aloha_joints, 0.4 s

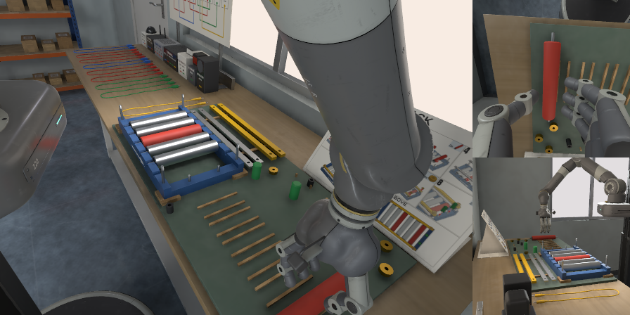R joints 47 51 36 104 -56 47 -108, 572 -176 921, 0 0 -100, -34 94 0, 43, tips 0 -35 176, 30 32 178, 0 32 178, -30 32 178. Torso joints 871. Base. Camera 341 -391 1363, 24 78 -58, 97 -24 8
[0.816, 0.882, 0.624, 1.810, -0.978, 0.824, -1.887, 0.28, 0.000, -0.035, 0.176, 0.030, 0.032, 0.178, 0.000, 0.032, 0.178, -0.030, 0.032, 0.178, 0.871, 0.000, 0.000, 0.000]

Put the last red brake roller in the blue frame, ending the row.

[0.777, 0.943, 0.571, 1.799, -1.012, 0.753, -1.824, 0.28, 0.000, -0.034, 0.176, 0.030, 0.032, 0.178, 0.000, 0.032, 0.178, -0.030, 0.032, 0.178, 0.871, 0.000, 0.000, 0.000]
